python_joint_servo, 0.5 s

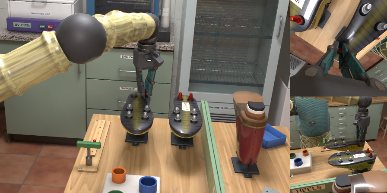R joints 120 -6 73 78 -57 -78 146, 667 323 181, 1 1 -100, -94 -35 -1, 13. Torso joints 475. Camera 685 -1071 763, -1 92 -40, 100 3 5
arm.servo_j([2.089, -0.106, 1.272, 1.362, -0.989, -1.363, 2.542])
arm.gripper.move(0.013)
torso.move(0.475)

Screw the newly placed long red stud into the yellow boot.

arm.servo_j([1.994, -0.084, 1.390, 1.359, -1.116, -1.456, 1.698])
arm.gripper.move(0.017)
